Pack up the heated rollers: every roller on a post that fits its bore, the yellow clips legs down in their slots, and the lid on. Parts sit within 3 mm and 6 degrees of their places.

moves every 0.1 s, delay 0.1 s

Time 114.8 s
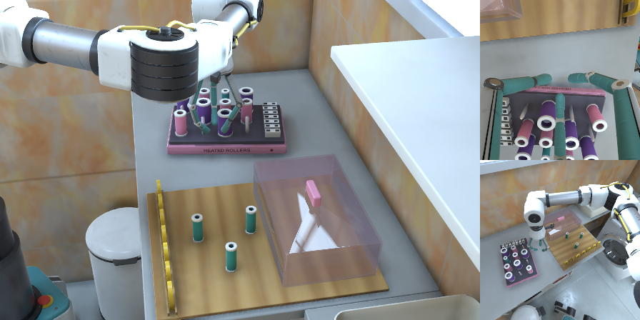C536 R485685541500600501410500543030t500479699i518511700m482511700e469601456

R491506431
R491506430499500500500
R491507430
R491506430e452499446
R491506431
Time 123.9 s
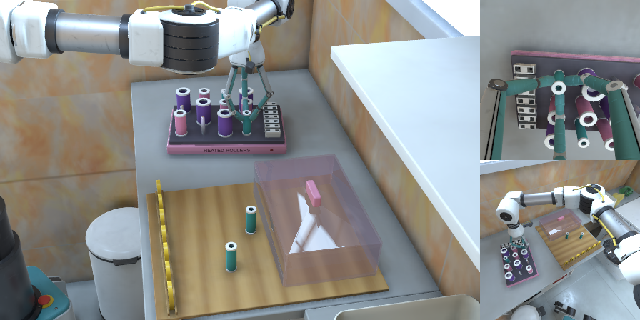C536 R503691568500600500410500543016t500484699i512506699m488507699e476603484

Rt500499500
Rt500498500i501501500m498501500
Rt500498500i502501500
Rt500497500i502501500m498501500
Ri503502500m497502500
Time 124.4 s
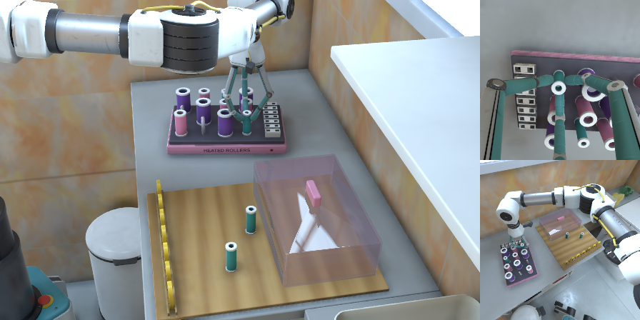C536 R503691568500600500410500543021t500482699i513508700m485508699e476603484

Ri504503500m497502500
Rt500499500i504502500
Rm499501500
R499491499m499501500
R499479498
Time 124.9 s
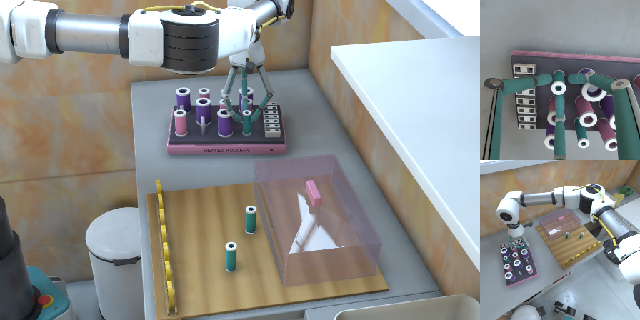C536 R503691568500600500410500543029t500479699i518511700m482510699e476603484

R499470488500501500500
R499467471500504500500
R499474453500507500500
R500486439500508500500
R500497432499509501500
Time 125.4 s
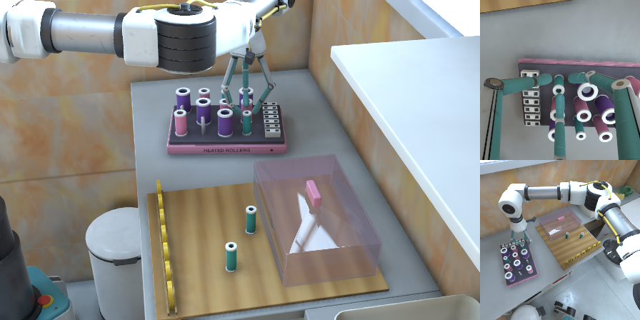C536 R504682560500600501411500546030t500479699i519511700m481511699e475600476

R500504429499510501500
R500506429499510501500
R499506429500510500500
R499505429500509500500
R499505429500509500500
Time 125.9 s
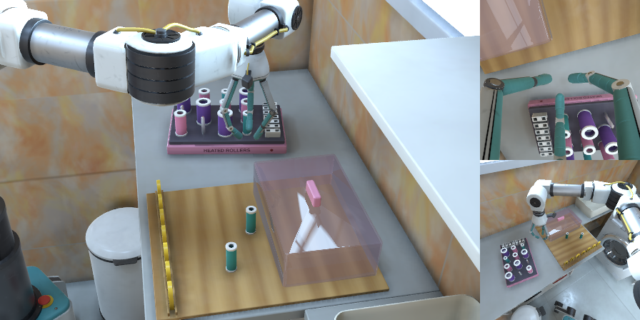C536 R504683532500600500418500558030t500479699i519511700m481511699e467601451

R500506429499510500500
R500506429499510500500
R500506430499510500500
R500506431500509500500
R499510440500508500500
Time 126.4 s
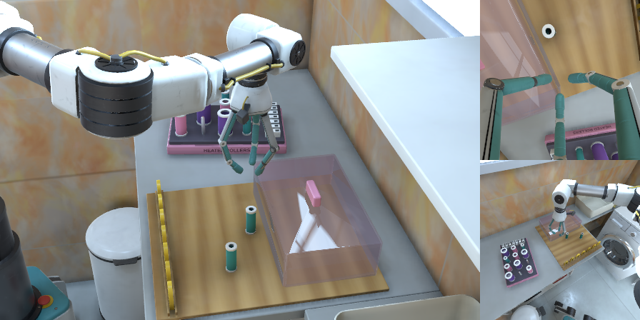C536 R505686503500600500427500568030t500479699i519511700m481511699e453601431

R499515456500506500500
R499515474
R499510488
hold
hold
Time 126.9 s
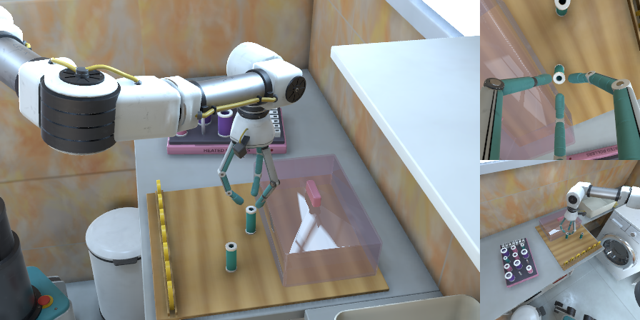C536 R505691485500600500432500574030t500479699i519511700m481511699e445600422

hold
hold
R498506500
R498514499500501500500
R498520499
R498520499
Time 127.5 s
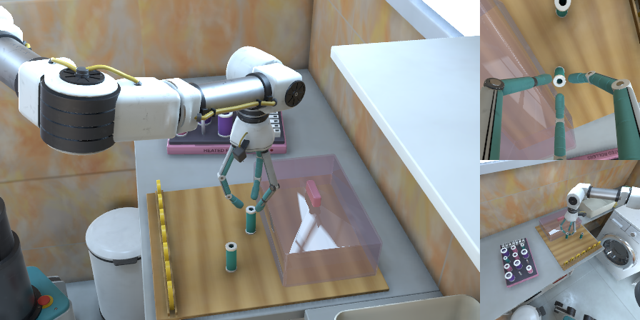C536 R505693485500600500433500574030t500479699i519511700m481511699e445600422

R498513500
R498506500
hold
hold
hold
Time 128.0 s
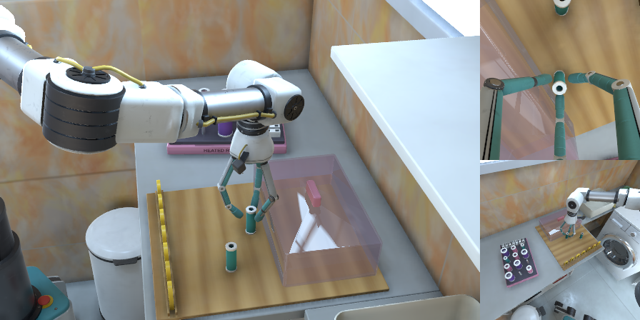C536 R505699485500600500433500574030t500479699i519511700m481511699e446601423

Rt500502500i497499500m502499500
Rt500504500i495497500m504498500
Rm504498500
Rt500504500i496497500m504498500
Rt500504500i495497500m504498500
Rt500504500m504498500
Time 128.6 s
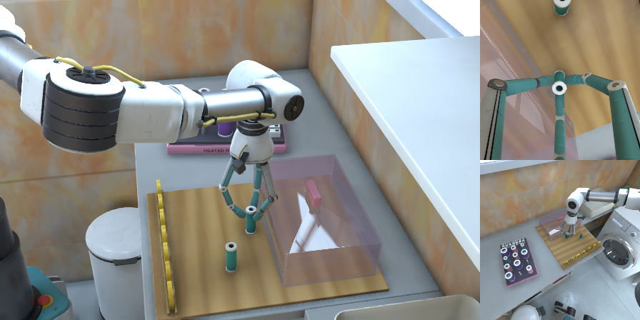C536 R505699485500600500433500574020t500484699i513508700m485508700e446601423

Rt500501500i497498499m503498499
Rt500505498i492495496m508495496
Rt500509496i487492494m513492494
Rt500511496i486492494m514492495
R498497501i487493495
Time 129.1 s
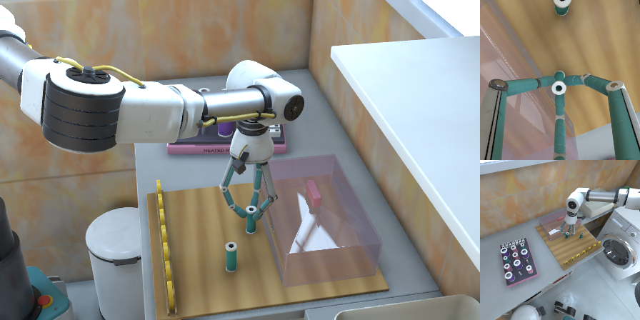C536 R505699485500600500433500574016t500485699i512506699m487507699e446601423

R497487505m512492496
R495476511m512492495
R489471528i488492495
R483471544499500500500t500508498i490493496m510493496
R479477558t500506498i492494497m508495497
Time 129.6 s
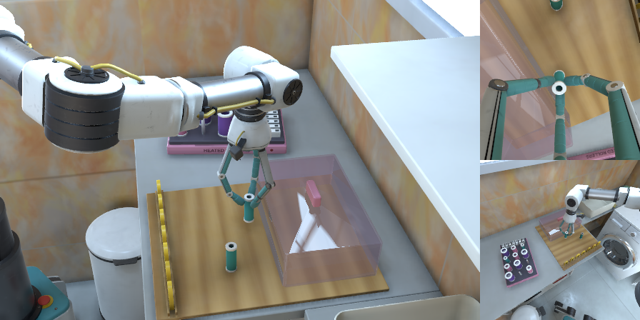C536 R503692490500600500433500574016t500485699i511507699m487507699e446600423

R477481564
R476484566t500507498
R475485566i492495497e529500535
R475485567e529498539
R475486567e529496542
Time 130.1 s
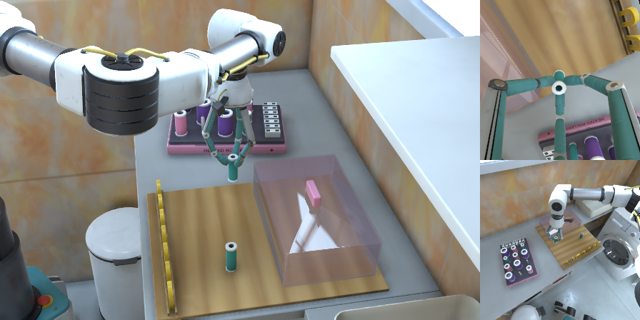C536 R494685516500600499433500575016t500484699i512506699m487507699e456601434

R475486567e528496546
R475486567m507494497
R475485567501500500500
R476485567
R476486565
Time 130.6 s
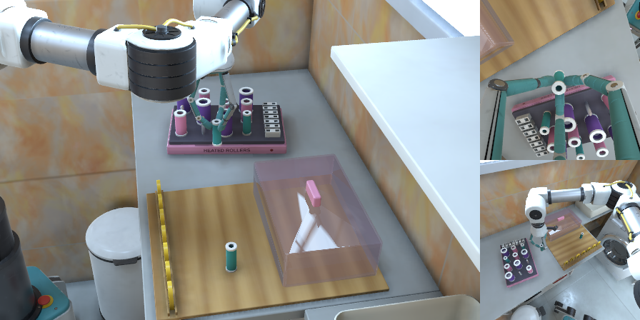C536 R485680543500600499433500574016t500484699i512506699m487507699e468600455

R477487562
R479489553
R484491541e508495538
R489493525
hold
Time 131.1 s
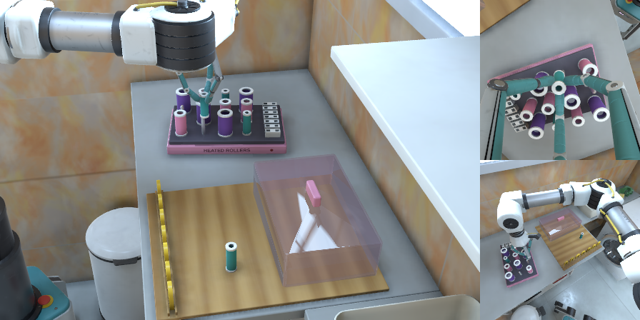C536 R477676566500600500433500574016t500484699i512506699m487507699e475598476

hold
hold
hold
R498503500i493494497
R497507500
